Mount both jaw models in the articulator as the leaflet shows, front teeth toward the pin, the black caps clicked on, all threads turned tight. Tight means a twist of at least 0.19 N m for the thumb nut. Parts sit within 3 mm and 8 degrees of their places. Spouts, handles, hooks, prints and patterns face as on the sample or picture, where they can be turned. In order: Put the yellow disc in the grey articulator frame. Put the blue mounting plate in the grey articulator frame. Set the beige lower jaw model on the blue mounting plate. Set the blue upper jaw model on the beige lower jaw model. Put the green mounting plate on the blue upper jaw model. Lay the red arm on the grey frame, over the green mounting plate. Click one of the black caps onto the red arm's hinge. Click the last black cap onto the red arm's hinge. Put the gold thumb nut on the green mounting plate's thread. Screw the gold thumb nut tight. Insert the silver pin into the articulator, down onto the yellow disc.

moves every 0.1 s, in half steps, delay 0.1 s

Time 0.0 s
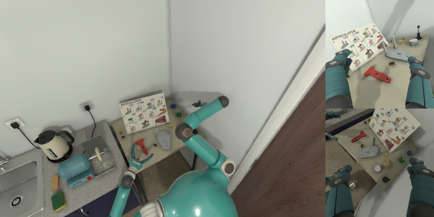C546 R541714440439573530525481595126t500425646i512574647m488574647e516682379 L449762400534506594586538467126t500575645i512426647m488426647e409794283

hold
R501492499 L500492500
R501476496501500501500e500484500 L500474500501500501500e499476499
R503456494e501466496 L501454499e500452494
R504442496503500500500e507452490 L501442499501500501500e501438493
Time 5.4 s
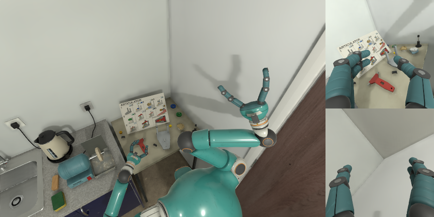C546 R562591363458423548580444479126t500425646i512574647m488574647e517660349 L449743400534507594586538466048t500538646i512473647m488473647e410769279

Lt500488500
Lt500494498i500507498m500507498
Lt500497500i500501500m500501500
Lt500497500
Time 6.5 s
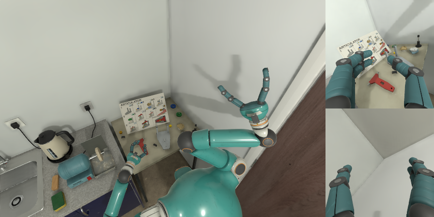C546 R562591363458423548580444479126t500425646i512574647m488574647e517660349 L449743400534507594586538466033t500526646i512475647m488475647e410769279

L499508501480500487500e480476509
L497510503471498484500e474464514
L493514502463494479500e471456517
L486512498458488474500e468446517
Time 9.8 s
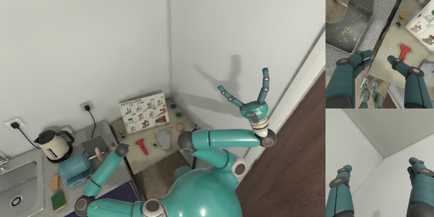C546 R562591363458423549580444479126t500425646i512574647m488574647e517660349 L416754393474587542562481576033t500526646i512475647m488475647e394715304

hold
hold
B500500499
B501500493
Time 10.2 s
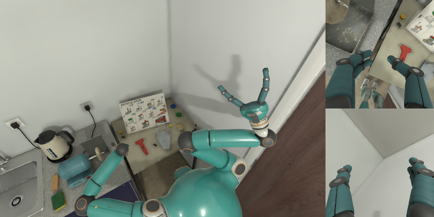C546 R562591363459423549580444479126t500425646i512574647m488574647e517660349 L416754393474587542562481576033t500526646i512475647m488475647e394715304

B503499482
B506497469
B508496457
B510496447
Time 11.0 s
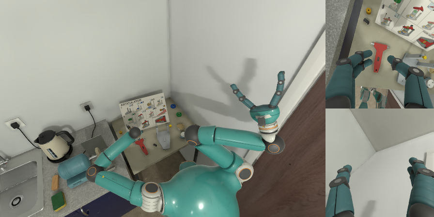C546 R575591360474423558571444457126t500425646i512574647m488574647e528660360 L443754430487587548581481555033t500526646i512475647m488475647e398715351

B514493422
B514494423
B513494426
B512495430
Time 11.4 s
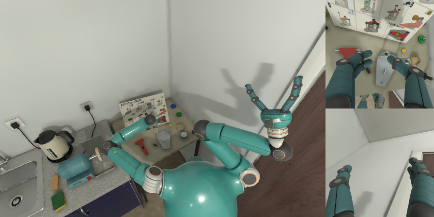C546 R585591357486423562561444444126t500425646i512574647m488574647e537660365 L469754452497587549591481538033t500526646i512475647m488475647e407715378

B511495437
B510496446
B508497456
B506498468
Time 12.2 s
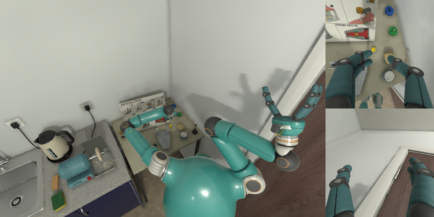C546 R594591350501423564546444432126t500425646i512574647m488574647e550660369 L503754469508587549597481516033t500526646i512475647m488475647e428715415

hold
hold
hold
hold
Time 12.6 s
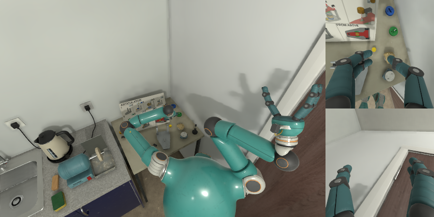C546 R594591350501423564546444432126t500425646i512574647m488574647e550660369 L503754468508587549597481516033t500526646i512475647m488475647e428715415

hold
L499512504494500500500
L499528513486500503500
L499554524473500505500
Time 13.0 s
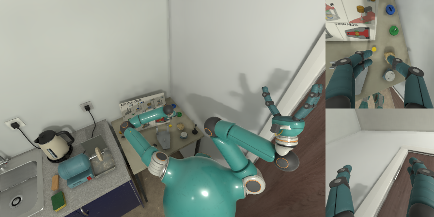C546 R593591349501423564546444432126t500425646i512574647m488574647e550660369 L503756469508588546597482517033t500526646i512475647m488475647e428716415

L500576533463498507500
L498598537454498509500
L498606540451498509500
L498596534459498508500
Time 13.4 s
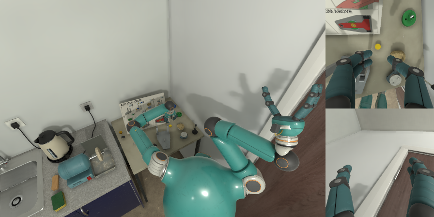C546 R594591350501423564546444432126t500425646i512574647m488574647e550660369 L502774475503598519597493521033t500526646i512475647m488475647e437722422

L498576526472500507500
L498548514485500505500
L499526507493500502500
L500510503
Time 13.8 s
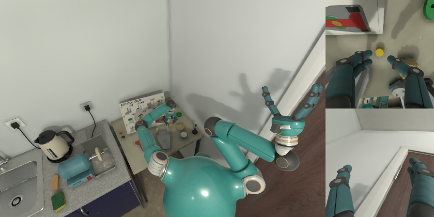C546 R594591350501423564546444432126t500425646i512574647m488574647e550660369 L502788480498600499598502522033t500526646i512475647m488475647e449730427

hold
hold
hold
L500502500
L500506500
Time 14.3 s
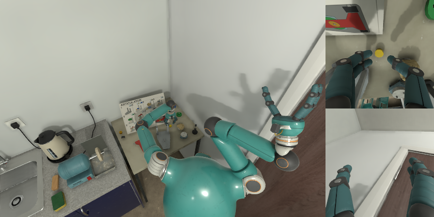C546 R594591350501423564546444432126t500425646i512574647m488574647e550660369 L502789480498600500598502522033t500526646i512475647m488475647e449730427

L499510501
L499512501
L499512501501498501500
L500512500
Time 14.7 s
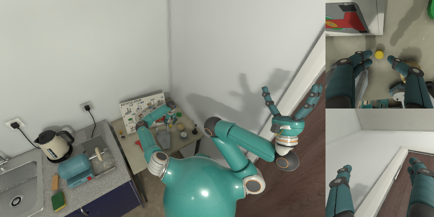C546 R594591350501423564546444432126t500425646i512574647m488574647e550660369 L502791480498600500598502522033t500526646i512475647m488475647e449731427

L500510500
L500510500
L500512500
L500512500
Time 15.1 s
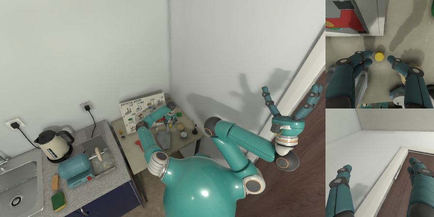C546 R594591350501423564546444432126t500425646i512574647m488574647e550660369 L502793480498600500597502523033t500526646i512475647m488475647e450732427

L500512500
L500512500
L500512500
L500500500
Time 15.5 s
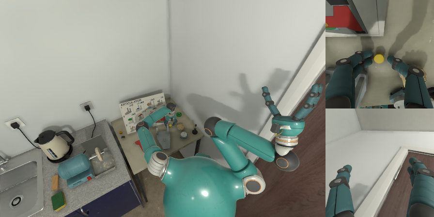C546 R594591349501423564546444432126t500425646i512574647m488574647e550660369 L502795480498600500597502523033t500525645i512475647m488475647e450733427

hold
hold
hold
hold
Lt500501500
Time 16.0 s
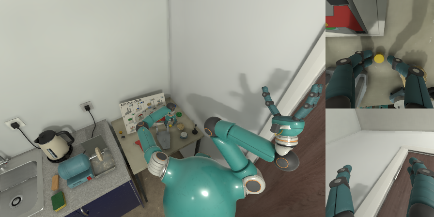C546 R594591350501423564546444432126t500425646i512574647m488574647e550660369 L502795480498600500597502523034t500526645i512475647m488475647e450733427

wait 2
Lt500497500i500504500m500504500
Lt500495500i500506500m500506500
hold
Lt500495500i500506500m500506500
Lt500495500i500506500m500506500
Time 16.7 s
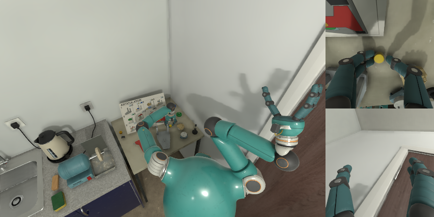C546 R594591350501423564546444432126t500425646i512574647m488574647e550660369 L502795480498600500597502523024t500522645i512480647m488480647e450733427

Lt500495500i500506500m500506500
Lt500495500i500506500m500506500
Lt500499499i500502499m500502499
Lt500494498i500505498m500505498
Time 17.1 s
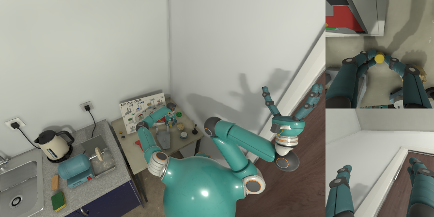C546 R594591350501423564546444432126t500425646i512574647m488574647e550660369 L502795480498600500597502523016t500519646i512485647m488485648e450733427

Lt500487495i500509496m500509496
Lt500483493i500512495m500513495
hold
Lt500484493i500513495m500513495
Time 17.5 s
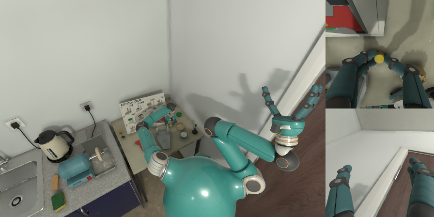C546 R594591350501423564546444432126t500425646i512574647m488574647e550660369 L502795480498600500597502523014t500517645i512486647m488486647e450733427

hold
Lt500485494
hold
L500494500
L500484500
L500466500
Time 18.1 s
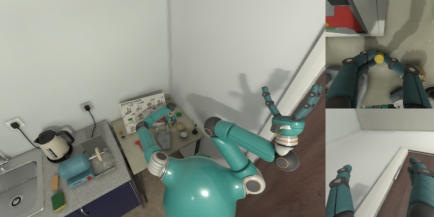C546 R594591350501423564546444432126t500425646i512574647m488574647e550660369 L502794480498600500597502523014t500517645i512486646m488486647e450733427

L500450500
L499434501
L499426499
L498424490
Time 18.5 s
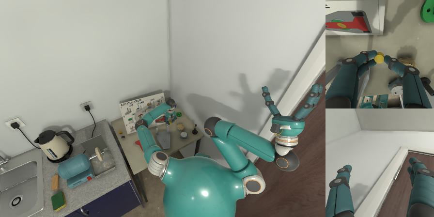C546 R594591350501423564546444432126t500425646i512574647m488574647e550660369 L502783480498600500597502523014t500517645i512486646m488486647e449728428

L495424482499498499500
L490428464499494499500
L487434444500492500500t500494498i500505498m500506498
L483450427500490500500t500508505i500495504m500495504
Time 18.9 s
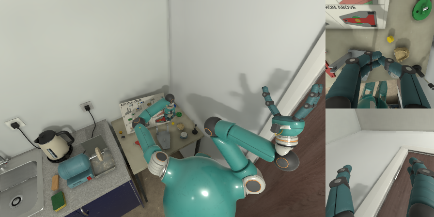C546 R594591350501423564546444432126t500425646i512574647m488574647e550660369 L500765472498600500596501526000t500505640i512496643m488496643e443719426

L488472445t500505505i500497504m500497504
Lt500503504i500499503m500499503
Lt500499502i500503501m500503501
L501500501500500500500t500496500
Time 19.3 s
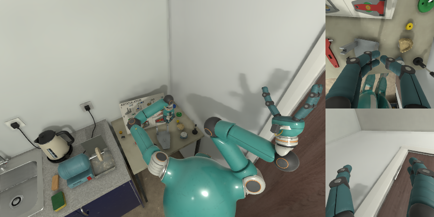C546 R593591350501423564546444432126t500425646i512574647m488574647e550660369 L498762465499600500596501529000t500509645i512493647m488493647e439717423

Lt500497499i500503499m500503499
L501500501t500495497i500504498m500504498
L506508508t500502499i500497499m500497499
L515518519t500513501i500486501m500486501
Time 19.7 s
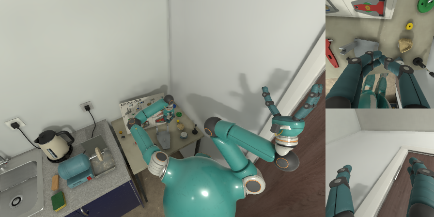C546 R593591349501423564546444432126t500425646i512574647m488574647e550660369 L499762466499600501596501529000t500506644i512496646m488496646e439718423

L528532537497500500500t500519501i500481501m500481501
L541544552496502499500t500517501i500482501m500482501
L553556566496502499500
L559564574
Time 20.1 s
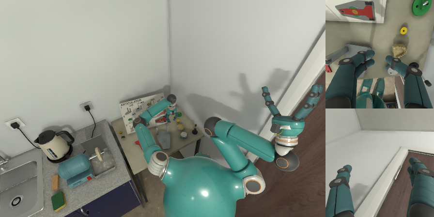C546 R593591350501423564546444432126t500425646i512574647m488574647e550660369 L507771476499600497596502528030t500525646i512477647m488477647e451722429

L560566573499502499500
L553564566497502500500
L541556552
L529544536500500500500
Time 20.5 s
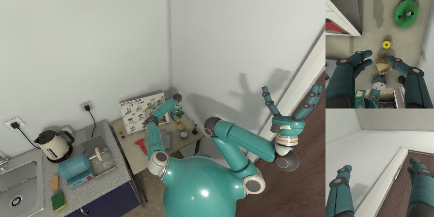C546 R594591350501423564546444432126t500425646i512574647m488574647e550660369 L517783489499600495596502527034t500526646i512475647m488475647e468726433

L515528519501500499500
L506518508
hold
hold
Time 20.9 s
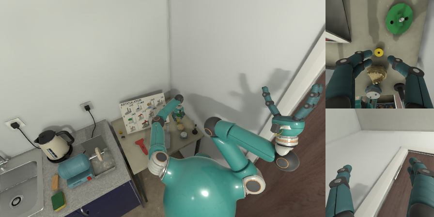C546 R593591350501423564546444432126t500425646i512574647m488574647e550660369 L520789493499600495596502527034t500526646i512475647m488475647e478729434

hold
hold
L499504501
L499508501
L499512501
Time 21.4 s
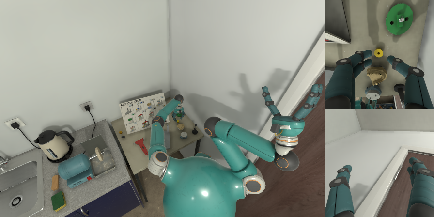C546 R594591350501423564546444432126t500425646i512574647m488574647e550660369 L520789493500600496596502527034t500526646i512475647m488475647e478729434

L499512501
L497512500
L497512500
L499512501
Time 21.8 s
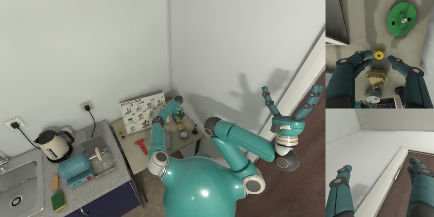C546 R594591350501423564546444432126t500425646i512574647m488574647e550660369 L520792493499600495596502527034t500526646i512475647m488475647e478730434

L501512501
L501512499
L500510500
L500510500
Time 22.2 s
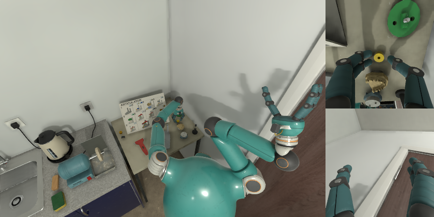C546 R594591350501423564546444432126t500425646i512574647m488574647e550660369 L520794493500600496596502527034t500526646i512475647m488475647e479731434

L500512500
L500514500
L500500500
hold
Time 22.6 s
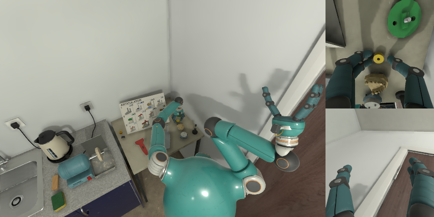C546 R594591349501423564546444432126t500425646i512574647m488574647e550660369 L520795493500600496596502527033t500526645i512475647m488475647e479732433

hold
hold
hold
hold
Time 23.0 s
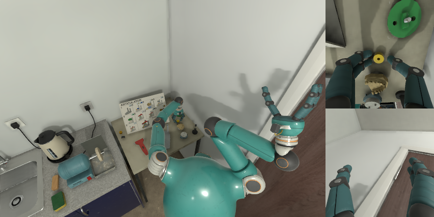C546 R594591350501423564546444432126t500425646i512574647m488574647e550660369 L520795493500600496596502527034t500526645i512475647m488475647e479732433

hold
Lt500496500i500505500m500505500
L499500499t500495500m500506500
Li500505500
Lt500495500i500505500m500506500
Lt500495500i500505500m500506500
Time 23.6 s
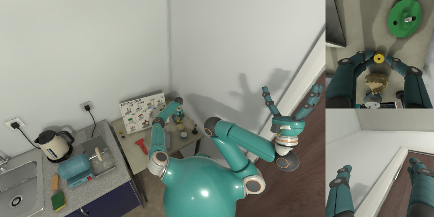C546 R594591350501423564546444432126t500425646i512574647m488574647e550660369 L520795493500600496596502527025t500522645i512479647m488480647e478732433

Lt500495500i500505500m500506500
Lt500495500i500505500m500506500
Lt500501500i500503500m500501500
Lt500495498i500504498m500505498
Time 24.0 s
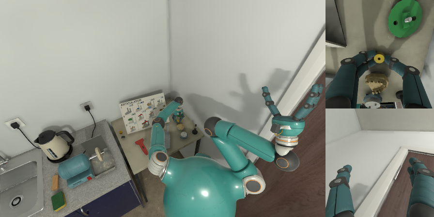C546 R594591350501423564546444432126t500425646i512574647m488574647e550660369 L520795493500600496596502527016t500518646i512483647m488485647e478732433

Lt500489495i500508496m500508496
Lt500484494i500510496m500511495
Lt500486494
Lt500487495
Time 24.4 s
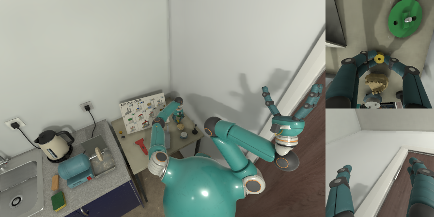C546 R594591350501423564546444432126t500425646i512574647m488574647e550660369 L520795493500600496596502527013t500516645i512486646m488486646e478732433

Lm500511496
hold
hold
L500494500
L497484500500502500500
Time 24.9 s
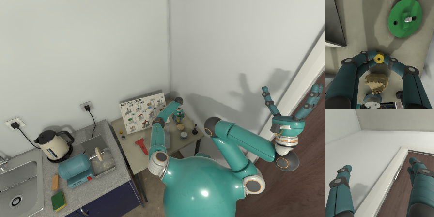C546 R594591350501423564546444432126t500425646i512574647m488574647e550660369 L520795493499600495596502527013t500516645i512486646m488486647e478731433

L487470496501506501500
L473460488501512501500
L453450480504522501500
L433444472507530501500
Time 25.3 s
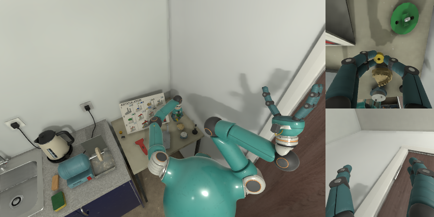C546 R594591350501423564546444432126t500425646i512574647m488574647e550660369 L516788491499600497598502521013t500516645i512486646m488486647e473729434

L417444466507536501500
L408446461507542501500
L405454458507544501500
L402462458509544503500
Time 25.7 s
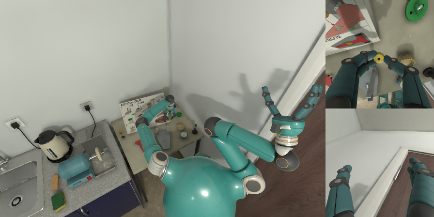C546 R594591350501423564546444432126t500425646i512574647m488574647e550660369 L495775483498600505599503489013t500516645i512486646m488486647e445722426

L402470458508546500500
L402474458508546500500
L402482458508544500500
L404488459507544498500
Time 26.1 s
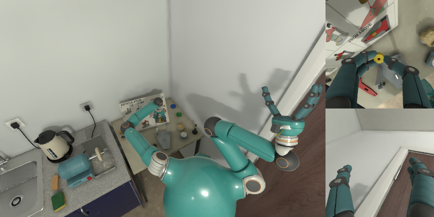C546 R593591350501423564546444432126t500425646i512574647m488574647e550660369 L477770475500599512592505461013t500516645i512486646m488486647e428717416

L404496459507544496500
L407502462507544496500
L418504467506538497500
L434506474506530497500
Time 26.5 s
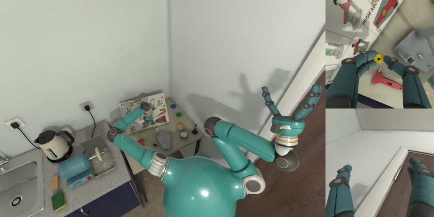C546 R593591350501423564546444432126t500425646i512574647m488574647e550660369 L457770467507598517575506434013t500516645i512486646m488486647e413709397

L457504482504520498500
L474504490501512499500
L489502495500506500500
hold
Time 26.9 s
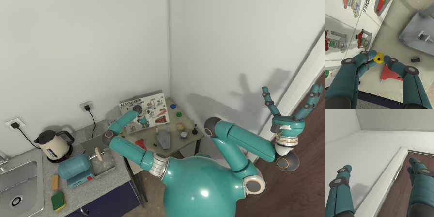C546 R594591350501423564546444432126t500425646i512574647m488574647e550660369 L448771464511598518566506425013t500516645i512486646m488486647e408703387

hold
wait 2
L502504504501500499500
L504512507504500496500
L506520508508502494500
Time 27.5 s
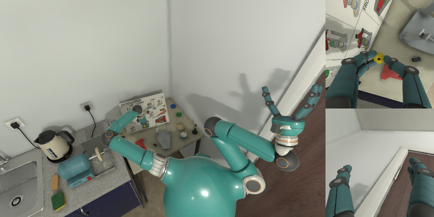C546 R594591350501423564546444432126t500425646i512574647m488574647e550660369 L448771464511598518566507425013t500516645i512486646m488486647e408703387

L510526510511504491500
L513530512515504490500
L515534514517502488500
L515538514519502485500e493514488
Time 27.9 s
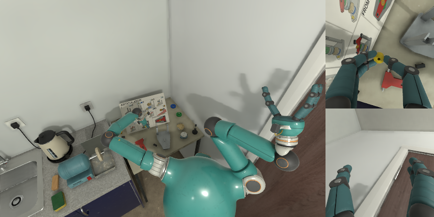C546 R594591350501423564546444432126t500425646i512574647m488574647e550660369 L451776466517595525565509424013t500516645i512486646m488486647e408703386

L516540512521504484500e491516486
L516538509525504482500e491512483
L516534509526504481500
L514530505529502481500
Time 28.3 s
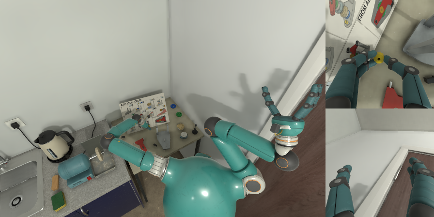C546 R593591350501423564546444432126t500425646i512574647m488574647e550660369 L455785470530586541564514425013t500516645i512486646m488486647e406706383

L513530501529500481500e494512483
L508520497529500481500e492510482
L505514491529500481500e494506483
L501504490531498482500e495502482
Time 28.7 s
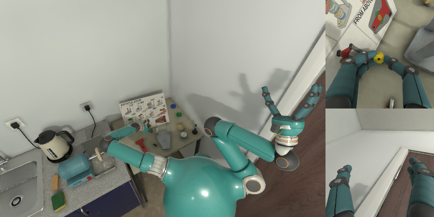C546 R594591350501423564546444432126t500425646i512574647m488574647e550660369 L457790470541570558566520428013t500516645i512486646m488486647e404708379

L500502486529498483500e494504483
L497496483529496483500e495506482
L494494480526496486500e494506480
L492494479524496486500
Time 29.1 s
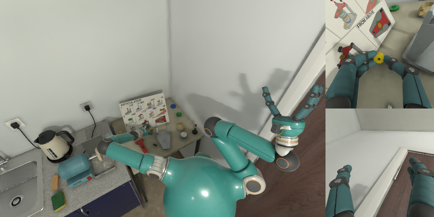C546 R594591349501423564546444432126t500425646i512574647m488574647e550660369 L457789467547553570570526434013t500516645i512486646m488486647e403709376

L492484482522496488500
L491488480518496490500
L491490483515496492500
L493492488511496494500
